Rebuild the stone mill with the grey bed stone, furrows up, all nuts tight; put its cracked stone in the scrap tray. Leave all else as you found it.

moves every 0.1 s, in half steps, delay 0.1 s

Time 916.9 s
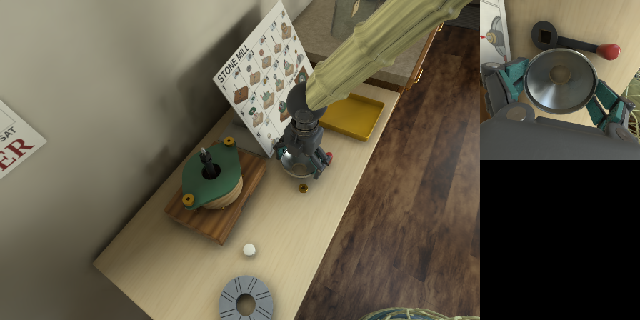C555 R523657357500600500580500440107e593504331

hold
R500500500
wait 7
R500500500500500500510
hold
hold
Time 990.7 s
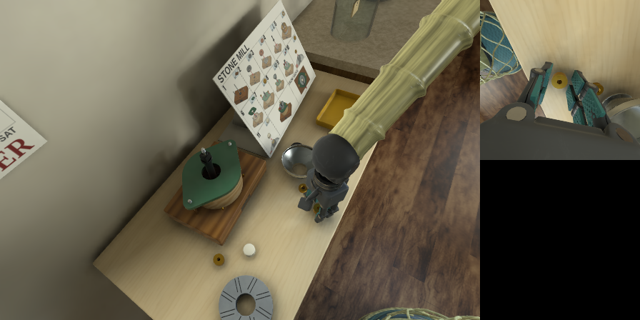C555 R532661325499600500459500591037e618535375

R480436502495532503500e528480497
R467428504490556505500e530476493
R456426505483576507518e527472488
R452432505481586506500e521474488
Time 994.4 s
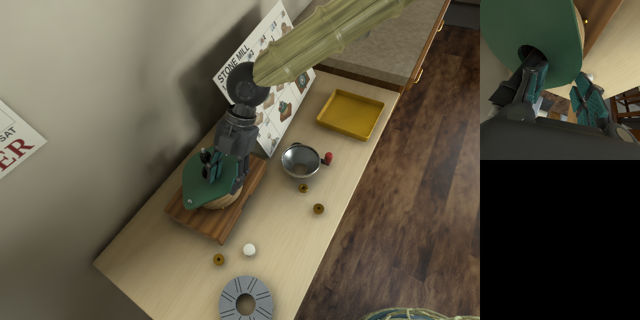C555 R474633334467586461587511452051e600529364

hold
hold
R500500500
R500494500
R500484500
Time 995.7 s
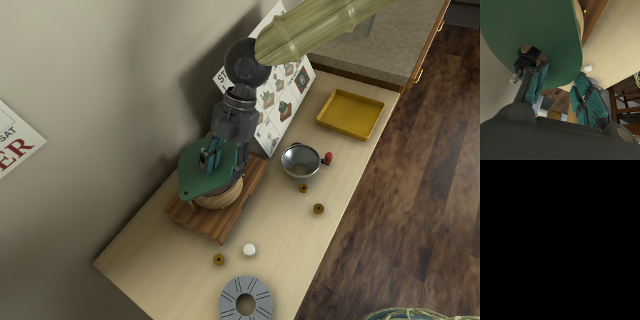C555 R476617333467586461587511452050e607522361

R506424494e522472484
R517440487500498500500e525476489
R539462471500492500500e535478495
R563476453502486501500e549478499
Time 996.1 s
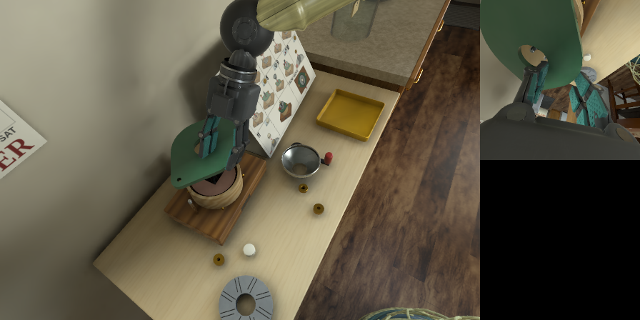C555 R479602331468586460587510453050e613516358

R580498442503482499500e553484505
R584524443501480498500e547496511
R575552451501478498500e534510519
R565576462501478498500e518524529
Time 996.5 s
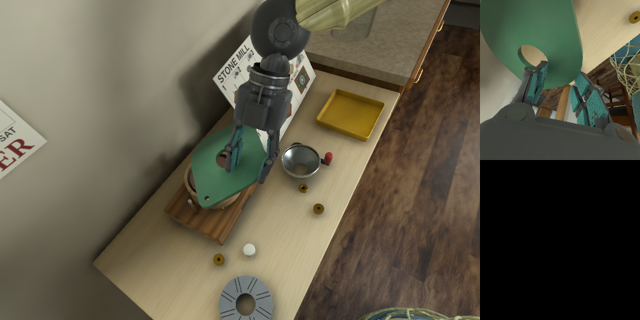C555 R495604319474587458593511465050e623515360

R557592472498478499500
R550598481498480499500
R546600488498482499500
R543600491500484500500e489548534
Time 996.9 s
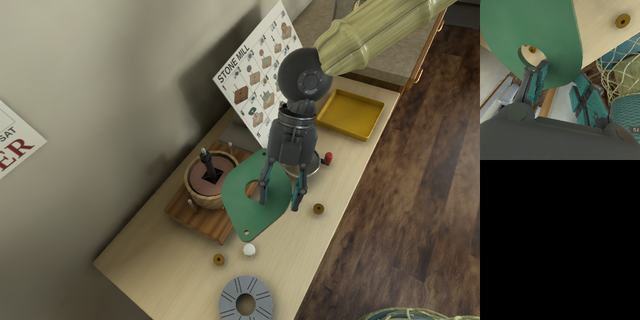C555 R507625313481587454597510480050e622523367

R544602495500484500500
R543602497500484500500
R537596497499488502500e485546527
R527586496500492500500e484544524
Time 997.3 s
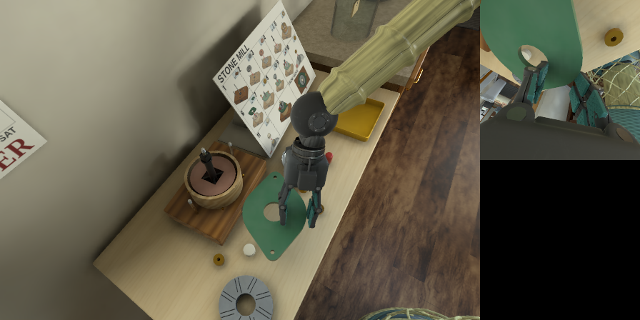C555 R517647312487586451599510492050e619534374

R517568499500496500500e481534515
R506544500
R503522499
hold
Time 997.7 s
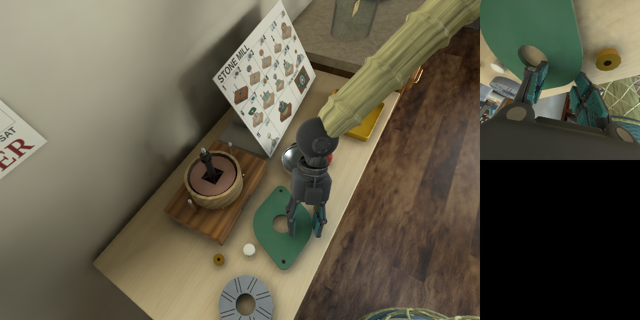C555 R520660312488586450599510494050e616539376

R500506500
hold
hold
R500500500500500500500
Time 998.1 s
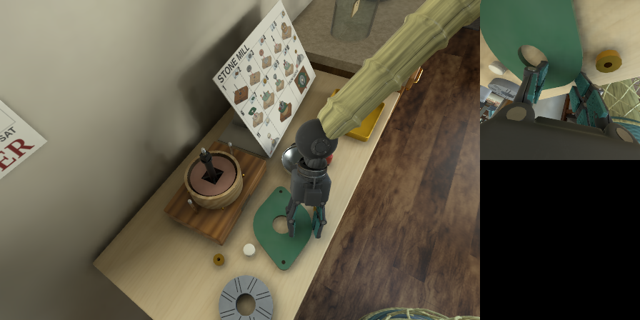C555 R520660312489586451599510494050e615538376

hold
hold
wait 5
R500500500500500500510
R500500500500500500505
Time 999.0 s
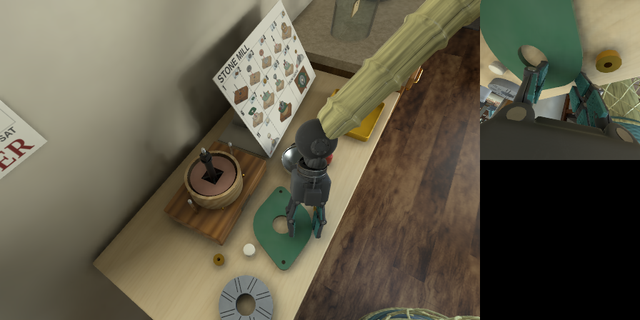C555 R520661312489586451599509494056e615538376

hold
hold
R498496499
R499488497499500502500
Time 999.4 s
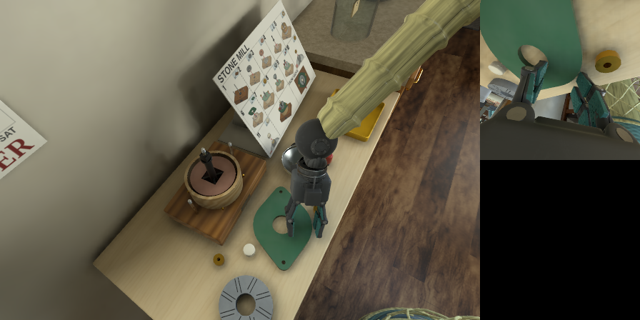C555 R520660312489586451599509494056e616538376

R501476498
R502466501
R499460504502500501500
R480456517506500500500
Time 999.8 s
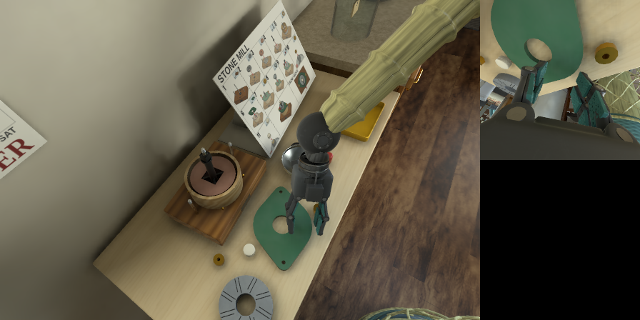C555 R520654313488586451599511494056e619535375

R459450531509500497469e490472478
R445444541514500496500e476466469
R437440547521500494500e463452452
R435440546532500492500e442432425
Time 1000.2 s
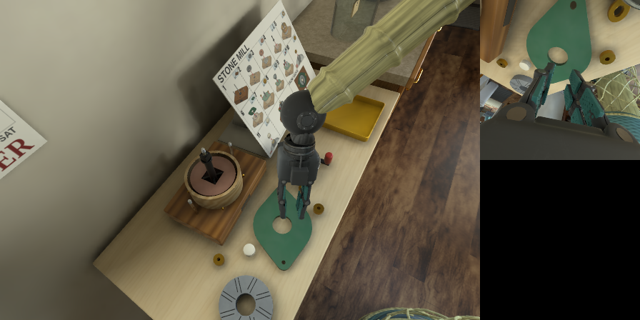C555 R509641322490591460600508496025e614527368

R433446545543498491500e428424403
R427456550545498491500e419434400
R423470555540498492500e415460412
R424482559530500493500e422486435
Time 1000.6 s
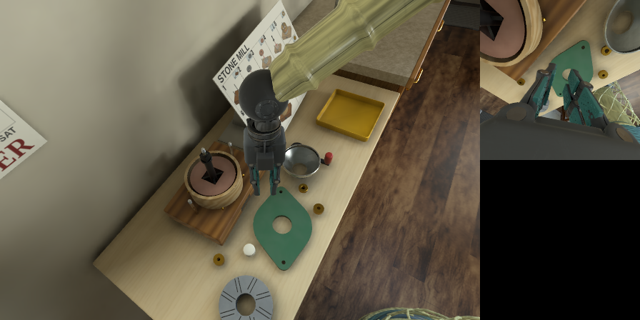C555 R493632332497599489600503499025e598514349

R430490555521500494500e433506459
R446500543513500498500e450514480
R466508527508500501500e467514491
R485506514
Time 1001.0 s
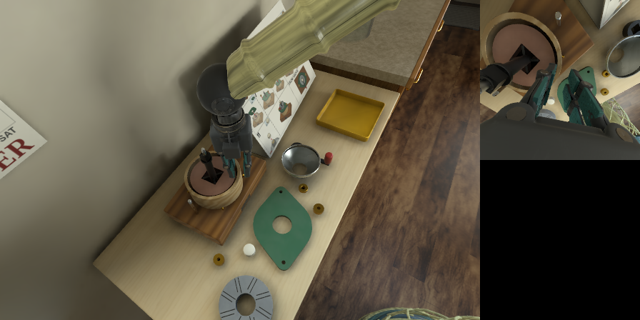C555 R481631342500600499600500499025e587516343

hold
hold
hold
hold
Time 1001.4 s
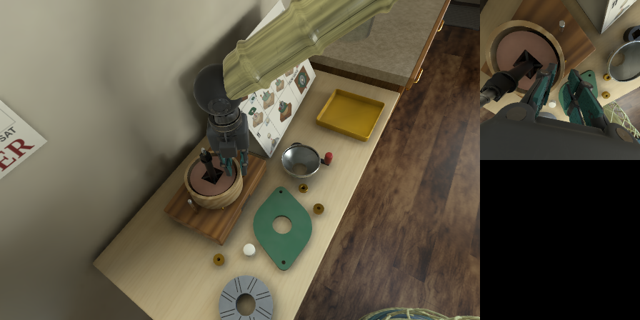C555 R481631342500600500600500499025e587517343

R501504498
R501516498
R499530496
R499532497
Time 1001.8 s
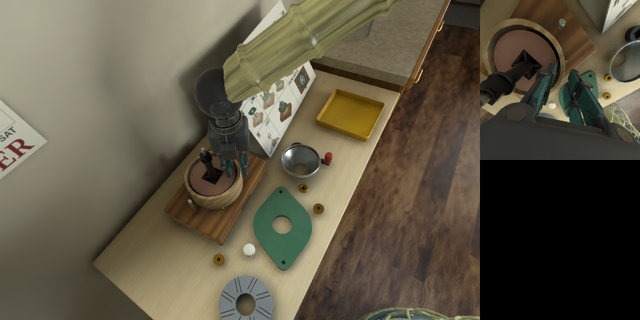C555 R481635342499600500600501499025e586518343

R501524498
R500510500
R500502500
R500502500500500500482
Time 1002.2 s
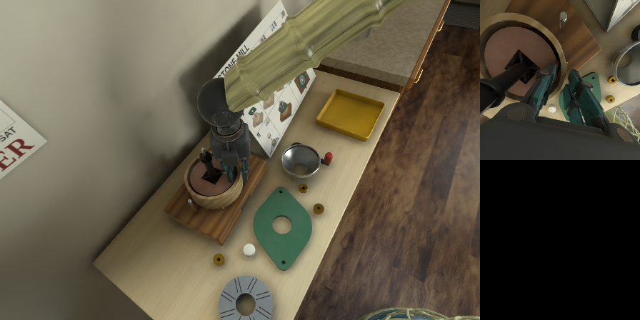C555 R481638342499600500600501499025e584519343

hold
hold
hold
hold
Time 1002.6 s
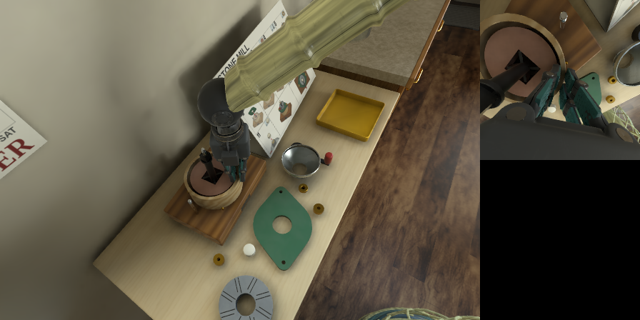C555 R481638342499600500600500499012e584519343

hold
R500486500
R500470500e511492499
R501450498e518486497
R501434498e523478493
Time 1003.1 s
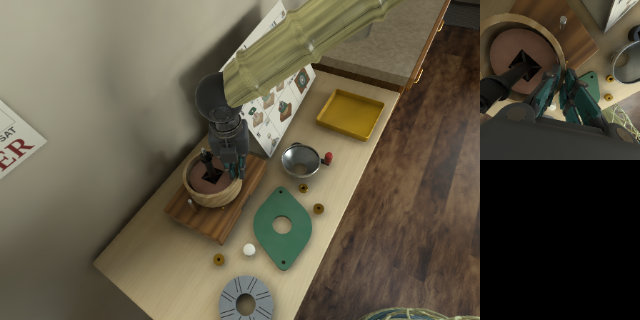C555 R481632342500600500600500499012e587517343

R499420497e524474491
R499412496e527470488
R499404489e525468483
R497398476e523468476
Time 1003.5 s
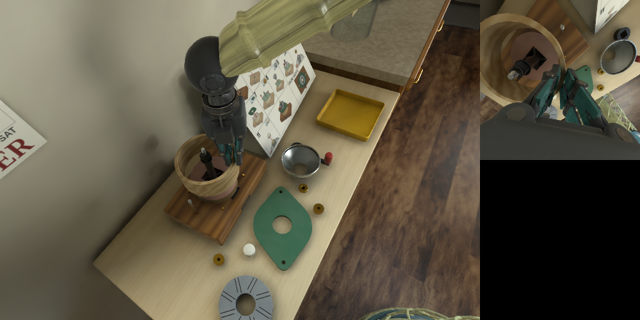C555 R481613341500600500600500499012e592510340

R490402461e512470468
R483412450e500472462
R474432437e486478458
R466454430e474488458
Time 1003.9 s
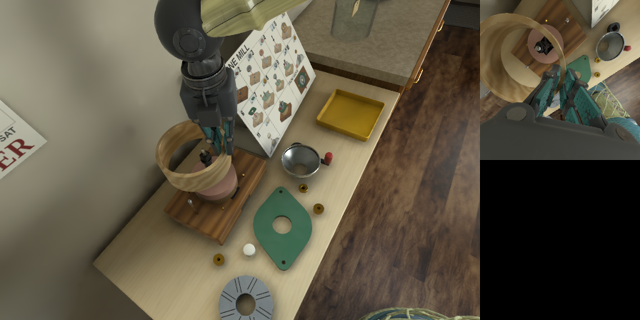C555 R477594330500600500600500499012e593504332

R460486424e461498458
R456510421500500500500e452504459
R456538421e447512462
R459558426e446518466
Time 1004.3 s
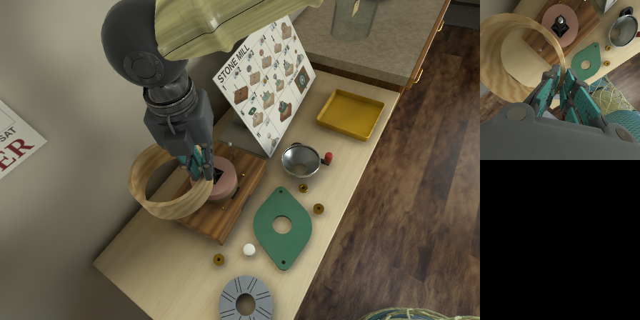C555 R468595313501600500600499499012e583505322

R465574434e446524472
R469582441e449526477
R473588447e450530480
R477592453e452532480
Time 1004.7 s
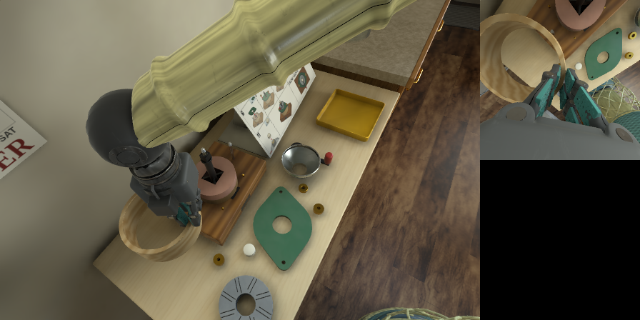C555 R461613299501600500600499499012e571511316

R483594457e453534483
R487596462e454536485
R490600467e456538486
R492598472e458538486
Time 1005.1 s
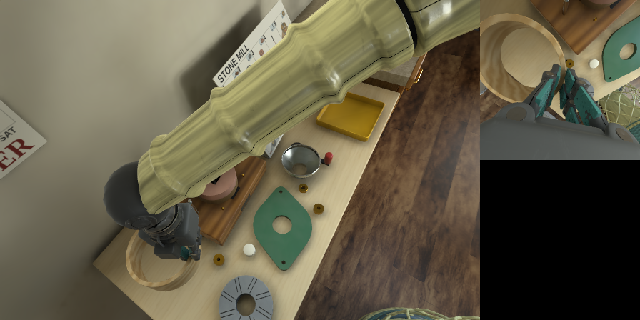C555 R458635291501600500600499499012e560519312

R495584482e466534493
R499566491
R503544499
R502524501
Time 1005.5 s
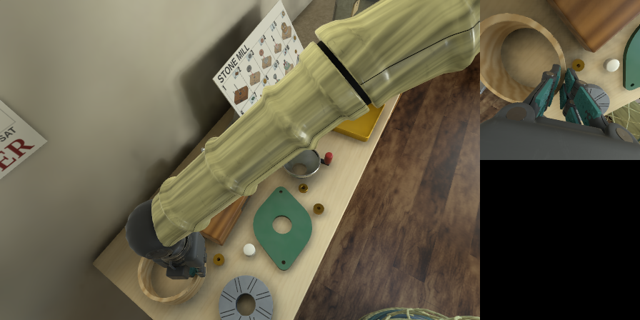C555 R457650288500600500600500499012e554526311

R501510498
R501506498500498500500
hold
hold
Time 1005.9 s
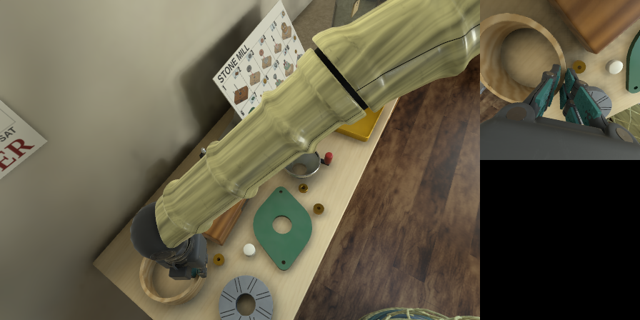C555 R457651288500600500600500499012e554526311

R500500500500500500500
hold
hold
hold
R500498500
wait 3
R500500500500500500512
hold
hold
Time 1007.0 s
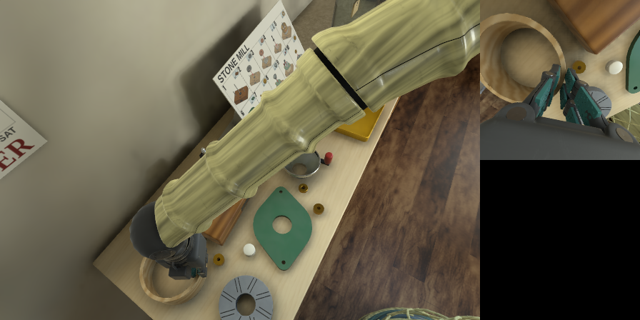C555 R457651288500600500600500499024e554526311

hold
R501498498
R501488498
R502474501
R502456507
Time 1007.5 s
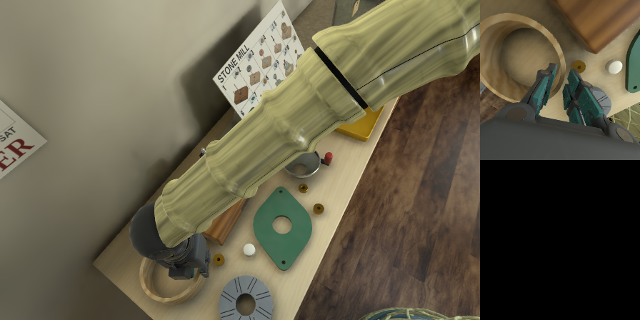C555 R457649288500600500600500499024e555525311

R505440518500498500500
R507426536500494500500e538472527
R513420550500492500512e545472538
R516416560500492500500e549472537
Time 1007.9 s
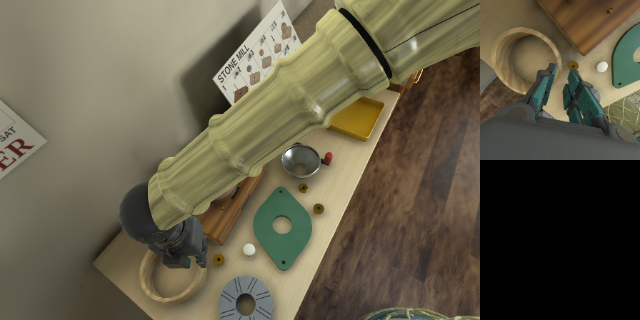C555 R458635294500600500600500502024e563518315

R519416559500490500500e549474537
R521418559500488500500e549476537
R521422564501488498500e547480536
R521430570501488498500e545486538
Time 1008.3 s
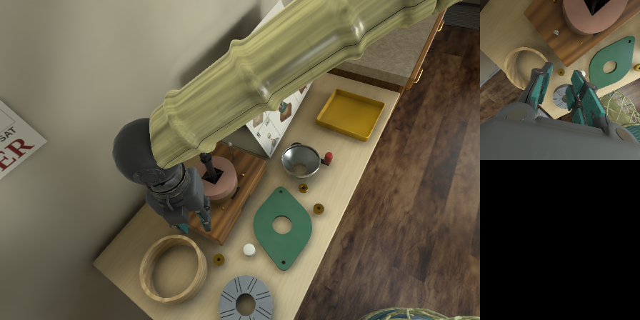C555 R462617307499600500599501511036e574513324

R519438578500486500500e541492541
R512454586500486500500e532504544
R505472594501486498500e519516544
R497496594501488498500e505528542
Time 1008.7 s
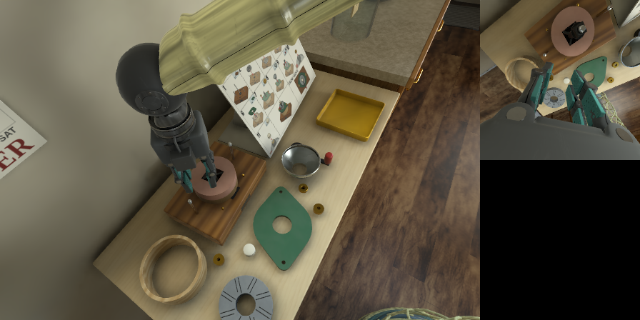C555 R466605325499600500598501521036e581514334

R490514583500490500500e497532537
R490524558e492528525
R494526532502498501500e491518514
R497516510
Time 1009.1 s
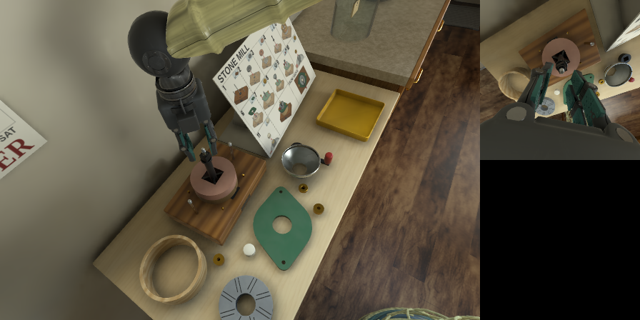C555 R464608341500600499596500527036e580520340

hold
hold
hold
hold
